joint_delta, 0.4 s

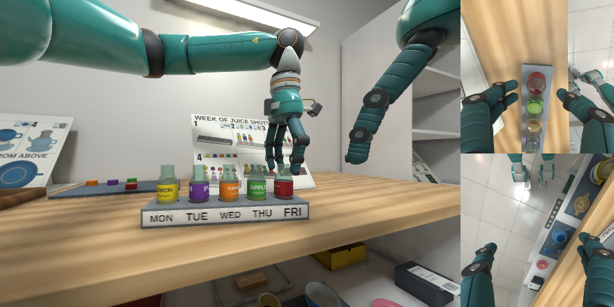R joints 126 42 -67 111 108 -96 10, 372 14 130, 0 0 -100, 0 100 0, 126, tips 0 -75 146, 12 74 147, -12 74 147. L joints -46 140 86 104 -70 86 -70, 462 215 103, 2 1 -100, -60 -80 -2, 61, tips 0 40 145, 12 -38 146, -12 -39 147. Torso joints 388. Base. Head 46 0. Camera 159 65 126, 70 72 0, 72 -70 0

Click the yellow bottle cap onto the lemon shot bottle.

R499499499500499501500500 L549473535479543583482501t500500500i500500500m500500500 T501 B500500500
